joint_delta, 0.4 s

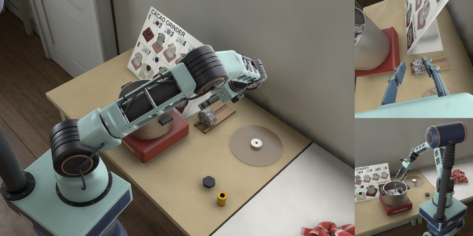R joints 37 61 29 77 11 54 72, 614 -40 140, 7 57 -82, 99 -16 -2, 56. Torso joints 447. Base. Camera -314 -543 1160, 56 39 -73, 58 -82 0

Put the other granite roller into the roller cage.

R507508498500510484503500
